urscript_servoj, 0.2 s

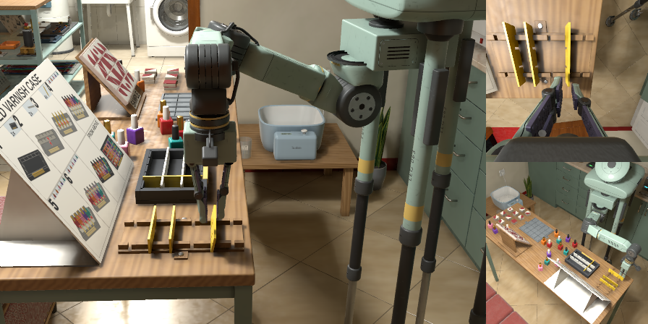R joints -3 115 -89 76 -66 97 1, 639 395 87, -1 -1 -100, -98 18 1, 16. Torso joints 571. Base. Camera 790 1277 562, -21 -89 -40, -97 22 1
servoj([-0.0461, 2.0019, -1.5608, 1.3341, -1.1444, 1.6849, 0.0173])
rq_move(221)
set_torso([0.571])
set_base([0.000, 0.000, 0.0000])

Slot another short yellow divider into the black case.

servoj([-0.0449, 2.0003, -1.5610, 1.3376, -1.1462, 1.6814, 0.0181])
